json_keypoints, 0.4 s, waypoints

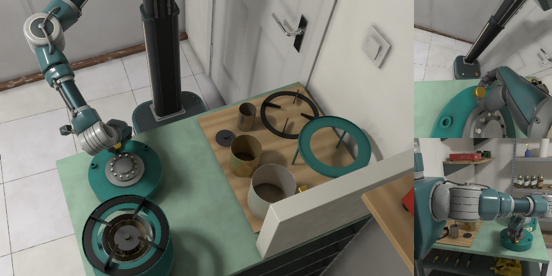R 473 -342 76, 0 -1 -100, -81 59 0, 26, tips 15 27 124, 24 68 125, 6 68 125, -10 41 57, -21 41 52. Base. Camera 1228 -382 1212, -50 23 -84, 38 92 3
{"arm": {"points": [473.7, -341.0, 195.6, 491.6, -355.7, 75.7, 454.7, -328.9, 75.6], "thumb": [15.2, 27.3, 123.8], "index": [23.6, 67.8, 125.1], "middle": [6.2, 68.1, 124.7], "ring": [-9.7, 41.0, 57.4], "little": [-21.5, 40.6, 52.1]}, "base": [0.0, 0.0, 0.000]}

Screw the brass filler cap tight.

{"arm": {"points": [472.8, -342.3, 195.2, 473.5, -357.8, 75.3, 471.6, -328.0, 75.1], "thumb": [17.2, 48.4, 116.8], "index": [22.6, 58.3, 122.6], "middle": [6.3, 58.5, 121.2], "ring": [-10.7, 42.4, 55.9], "little": [-21.5, 41.6, 51.1]}, "base": [0.0, 0.1, 0.000]}
